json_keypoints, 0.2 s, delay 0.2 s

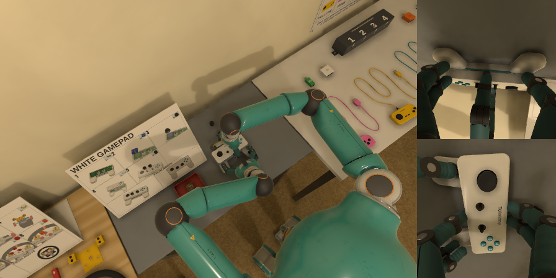R 531 -68 35, 2 0 -100, 99 -13 2, 52, tips 0 -35 145, 12 34 146, -12 34 146. L 480 -60 34, 67 -19 -72, 22 97 -6, 103, tips 0 60 145, 12 -60 146, -12 -59 146. Base. Camera 269 168 995, 34 -19 -92, -66 -74 -9
{"right": {"points": [528.0, -68.8, 154.7, 495.0, -63.8, 34.0, 566.1, -72.9, 35.5], "thumb": [0.0, -34.5, 144.6], "index": [11.5, 34.2, 146.3], "middle": [-11.5, 34.3, 146.3]}, "left": {"points": [399.9, -37.1, 120.1, 493.3, -0.4, 30.2, 466.9, -120.1, 37.7], "thumb": [0.0, 60.4, 145.4], "index": [11.5, -59.8, 146.4], "middle": [-11.5, -59.2, 146.5]}, "base": [0.0, 0.0, 0.000]}

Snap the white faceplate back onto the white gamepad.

{"right": {"points": [529.4, -69.7, 153.8, 491.0, -63.6, 33.0, 572.6, -74.0, 34.6], "thumb": [0.0, -39.8, 144.9], "index": [11.5, 39.5, 146.6], "middle": [-11.5, 39.5, 146.5]}, "left": {"points": [401.5, -36.2, 108.7, 491.4, -7.1, 17.1, 468.1, -112.5, 24.6], "thumb": [0.0, 51.6, 146.8], "index": [11.5, -51.7, 148.3], "middle": [-11.5, -58.2, 146.4]}, "base": [-0.1, -0.3, 0.000]}
